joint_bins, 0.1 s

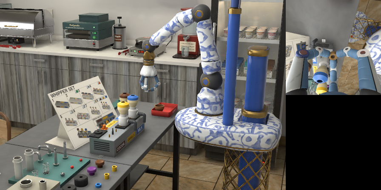R joints 21 6 22 124 -3 50 -153, 405 -2 203, 1 0 -100, -91 42 -1, 17, tips 0 -18 132, 14 8 132, -13 8 132. Torso joints 539. Base. Camera -352 2005 818, 35 -89 -28, -93 -37 0

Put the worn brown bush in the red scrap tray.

137 129 123 129 128 125 108 4 128 128 128 128 128 128 128 128 128 128 128 128 128
